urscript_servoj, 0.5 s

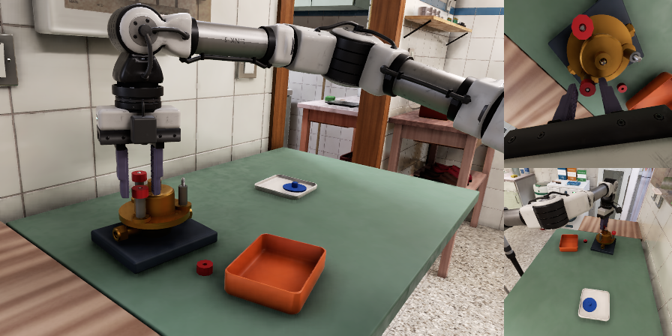R joints 16 105 -91 81 -75 91 95, 769 249 975, 0 1 -100, -51 -86 0, 35. Torso joints 609. Base. Camera 322 626 1183, 53 -80 -29, -83 -56 5
servoj([0.2816, 1.8248, -1.5834, 1.4092, -1.3136, 1.5945, 1.6592])
rq_move(174)
set_torso([0.609])
set_base([0.000, 0.000, 0.0000])

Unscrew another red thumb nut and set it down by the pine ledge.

servoj([0.2775, 1.8934, -1.6645, 1.4051, -1.2304, 1.5323, 2.6829])
